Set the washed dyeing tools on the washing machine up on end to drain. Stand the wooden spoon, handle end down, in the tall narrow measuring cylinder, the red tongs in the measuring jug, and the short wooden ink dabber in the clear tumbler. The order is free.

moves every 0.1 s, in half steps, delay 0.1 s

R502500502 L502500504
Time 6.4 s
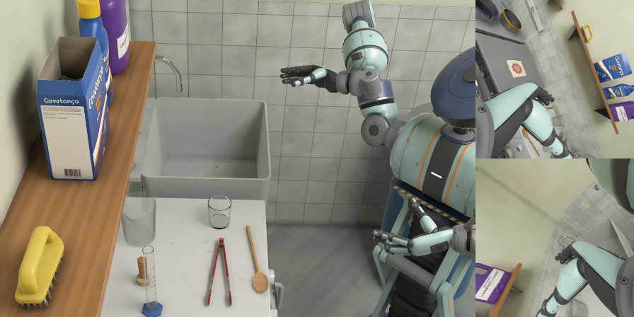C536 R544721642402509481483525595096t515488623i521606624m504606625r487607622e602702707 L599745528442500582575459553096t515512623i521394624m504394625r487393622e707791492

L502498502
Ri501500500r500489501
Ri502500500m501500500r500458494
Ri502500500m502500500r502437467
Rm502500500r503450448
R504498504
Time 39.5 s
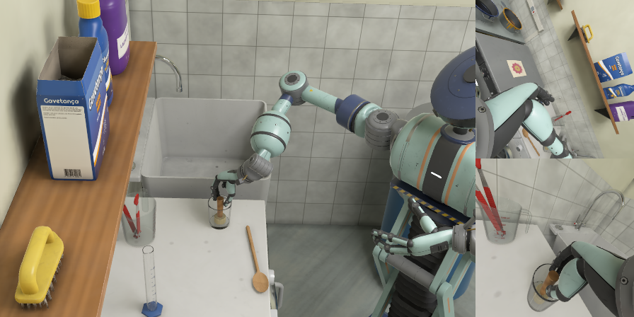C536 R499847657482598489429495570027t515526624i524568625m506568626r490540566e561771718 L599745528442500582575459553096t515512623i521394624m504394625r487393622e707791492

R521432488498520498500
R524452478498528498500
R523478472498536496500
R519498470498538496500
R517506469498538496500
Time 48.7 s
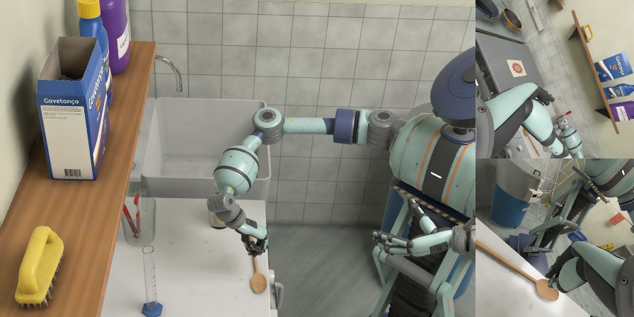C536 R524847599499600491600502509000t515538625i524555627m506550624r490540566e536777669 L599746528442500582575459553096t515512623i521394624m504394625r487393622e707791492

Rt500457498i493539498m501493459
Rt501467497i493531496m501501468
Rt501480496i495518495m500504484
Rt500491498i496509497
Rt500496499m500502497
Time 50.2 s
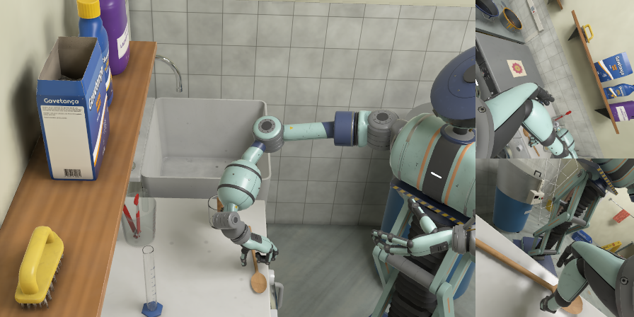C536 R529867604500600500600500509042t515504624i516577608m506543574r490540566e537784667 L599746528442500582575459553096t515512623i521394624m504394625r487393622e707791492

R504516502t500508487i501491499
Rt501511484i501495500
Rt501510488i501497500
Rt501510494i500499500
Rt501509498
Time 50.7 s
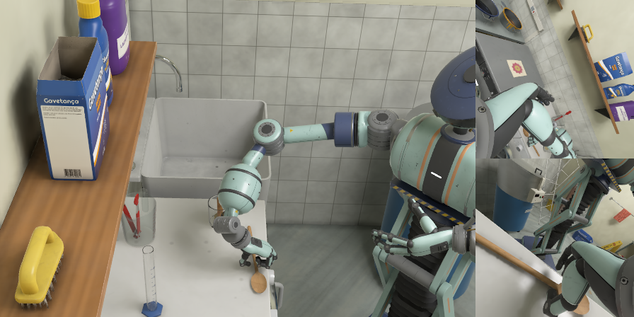C536 R529869604500600499600500509024t516517608i517569608m506543574r490540566e537785666 L599746528442500582575459553096t515512623i521394624m504394625r487393622e707791492

Rt500500499i500497499r500500499
Rt500500499i501495498m500500497r500500497
Rt500498500i500501500m500500501r500499500
Rt500503500i499502501m500500501r500500501
R500502502t500502500i499502501
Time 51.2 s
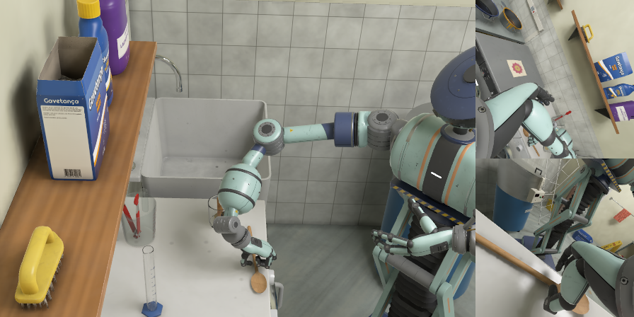C536 R529869604500600499600500509019t517521606i518567607m506543574r490540565e537785666 L599746528442500582575459553096t515512623i521394624m504394625r487393622e707791492

R498506500502498500500t500502499i500498499m500500499
R500508498t500502500i500501500m500501500
R500508496500498500500i500501500m500500501
R500508496500498500500m500500501
R500508496500496500500
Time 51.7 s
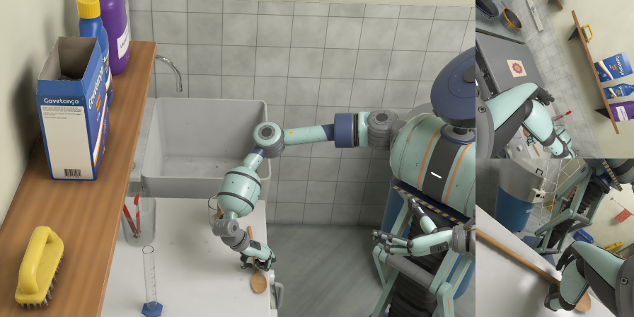C536 R528871603500600500599500510016t517525606i517569607m506544574r490540566e537787664 L599746528442500582575459553096t515512623i521394624m504394625r487393622e707791492

R500508500
R502508502
R502510502
R502510502
R504510502
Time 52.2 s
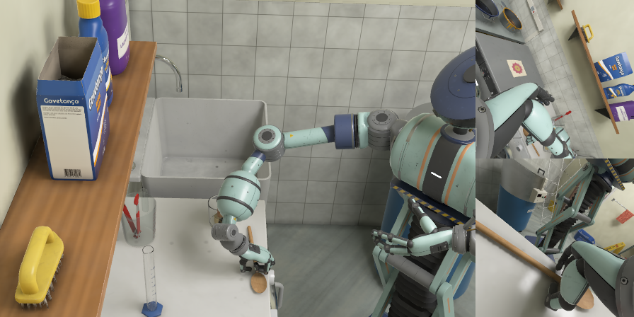C536 R528874602500600500599500512016t517525606i517569607m506544575r490540566e537788662 L599746528442500582575459553096t515512623i521394624m504394625r487393622e707791492

R504510502
R502510502
R504496502 L502500504
Rt500500501
L500500502
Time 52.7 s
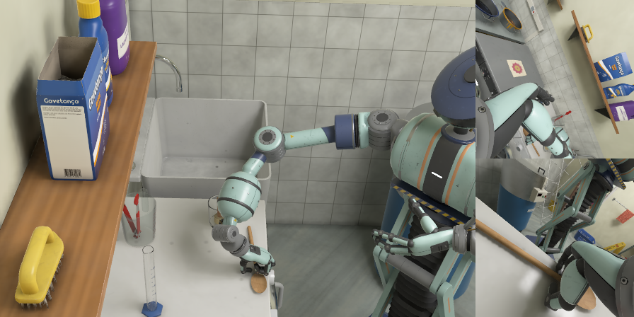C536 R528875602500600500599500512016t517525606i517569607m506544575r490540566e537789661 L599746528442500582575459553096t515512623i521394624m504394625r487393622e707791492

hold
hold
hold
R502498504t500503500i500497501
Rt500505500i500495501
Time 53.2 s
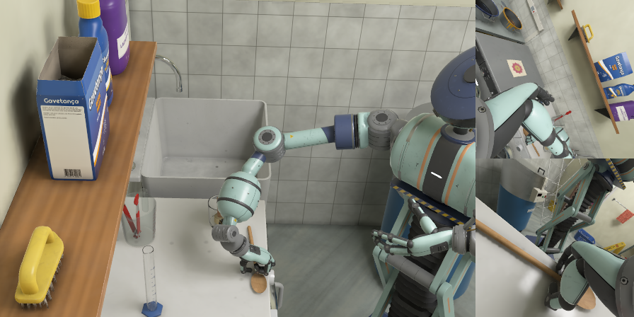C536 R528875602500600500599500512015t517526607i517568608m506544575r490540566e537789661 L599746528442499582575459553096t515512623i521394624m504394625r487393622e707791492

hold
Ri501495500
Ri501494500
Rt501501500
R502498502t500502500i500495500
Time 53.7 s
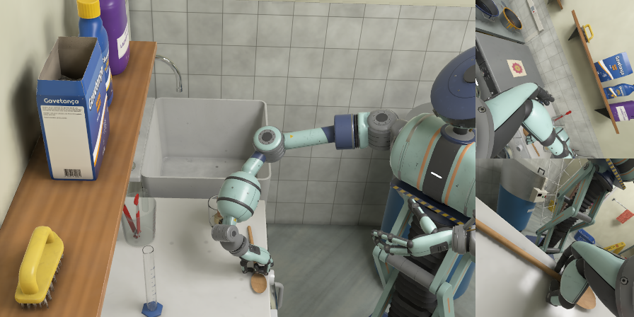C536 R528875602500600500599500512007t517530607i518561608m506543575r490540566e537789661 L599746528442500582575459553096t515512623i521394624m504394625r487393622e707791492

Rt500503500i500495500
Rt500504500i500495500
Rt500504500i501495500
Rt500500499i500499499
Rt501502497i501497497m500500498r500500498
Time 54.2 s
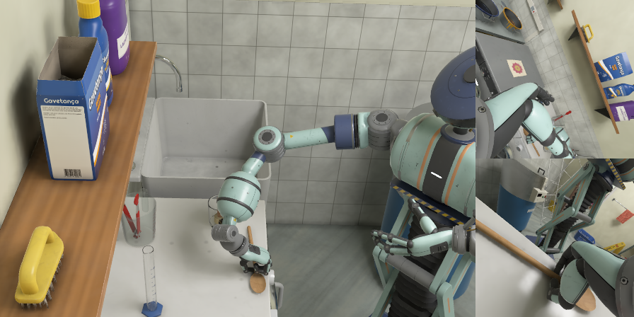C536 R528875602500600500599500512001t517534607i519556609m506543574r490540566e537789661 L599746528442500582575459553096t515512623i521394624m504394625r487393622e707791492

Rt501504497i501495496m500500497r500500497
Rm500500497r500500497
Rt500504499i501495498m500500497r500500497
Ri501494498m500500497r500500497
Rt500505498m500500497r500500497
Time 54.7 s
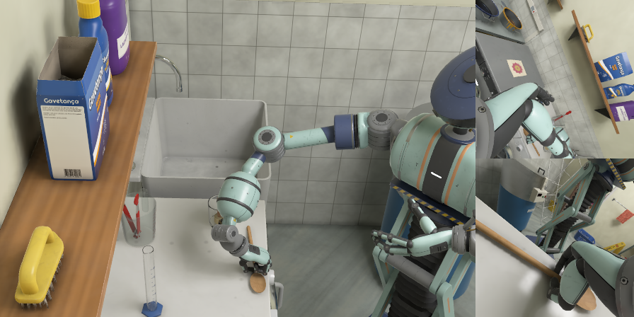C536 R528875602500600500599500512000t518534606i519555608m506544571r490541562e537789661 L599746528442500582575459553096t515512623i521394624m504394625r487393622e707791492

Rm500500497r500500497
hold
R504490502m500500497r500501497
R502474502
R498452500498500502500m500500497
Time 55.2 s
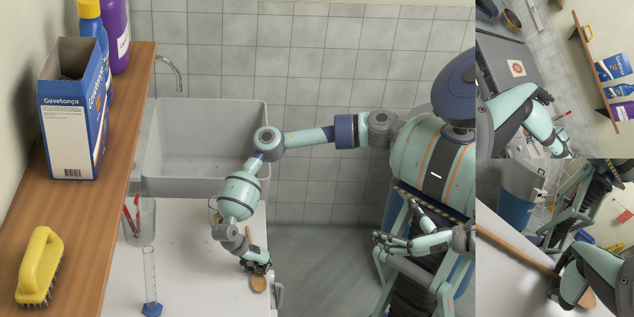C536 R528874602500600500599500512000t517534606i519555608m506544566r490541557e537788661 L599746528442500582575459553096t515512623i521394624m504394625r487393622e707791492

R490430495494502503500r500501499
R481416492487506507500
R467412487479512508500t501504498m500501499r500501499
R455414482475516512500
R448418477471516514500
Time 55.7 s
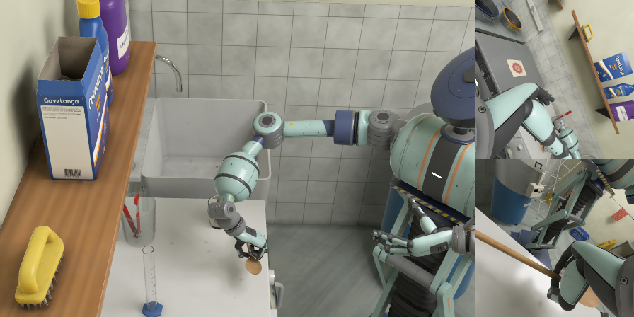C536 R522854599494599489600506505000t518534606i519555608m506544563r490543556e537781669 L599746528442499582575459553096t515512623i521394624m504394625r487393622e707791492

R448420477471516514500
R448422477471518514500
R448422475469518513500
R446424475469516513500
R446424475469516515500
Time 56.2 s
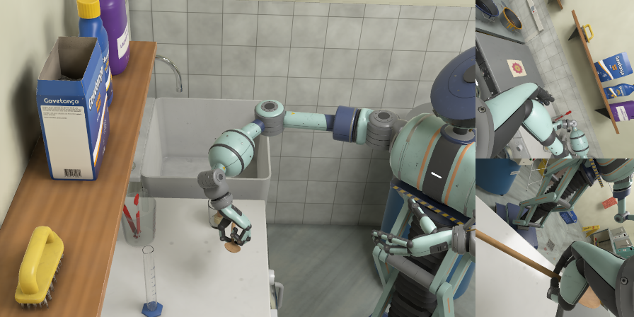C536 R505832590477590462597518485000t518534606i519555608m506545563r490543556e538774678 L599746528442500582575459553096t515512623i521394624m504394625r487393622e707791492

R448424475469518515500
R448424475469518515500
R448424475469518515500e492488477
R448424475469518513500
R448424475469518513500
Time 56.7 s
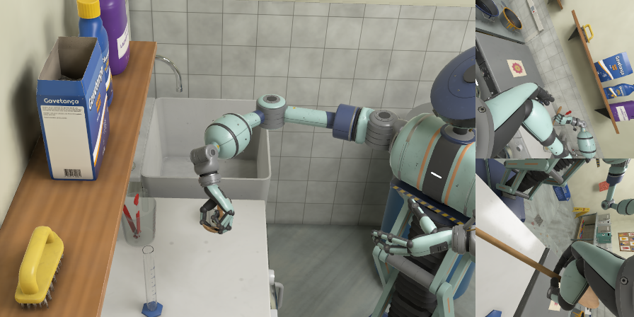C536 R489811582459572444590523463000t518534606i519555608m506545563r490543556e539771681 L599746528442500582575459553096t515512623i521394624m504394625r487393622e707791492

R448426473471518515500
R448426473471516515500
R448424473469516515500
R448426473469518515500
R448426473469518515500
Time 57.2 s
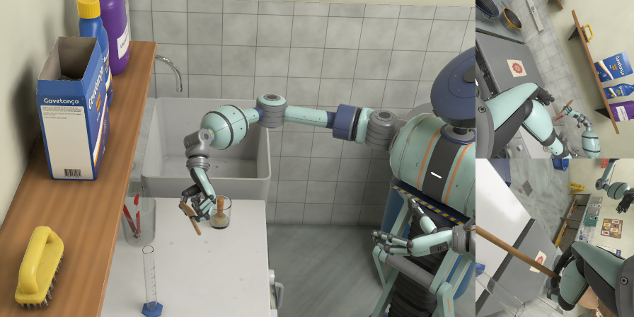C536 R474791574442549435580521444000t518534606i519555608m506545563r490543556e538770679 L599746528442500582575459553096t515512623i521394624m504394625r487393622e707791492

R448426471469518515500
R450426472469518513500
R450426472469518513500
R448426473469518515500
R450426472469518515500
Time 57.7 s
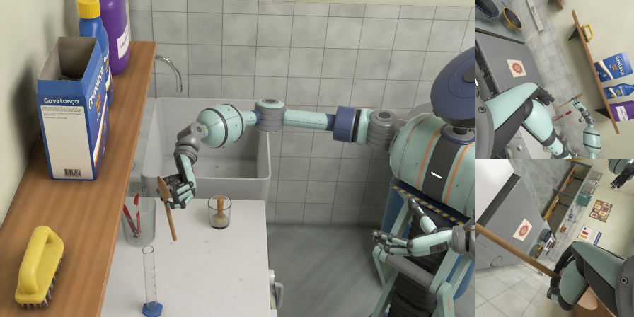C536 R460772566428525435569512429000t518534606i519555608m506545563r490543556e537770673 L599746528442500582575459553096t515512623i521394624m504394625r487393622e707791492

R454430474471516514500t500504499i501494496
R462440479475514512500
R471452485481512510500
R483466490487508509500
R492476495492506505500
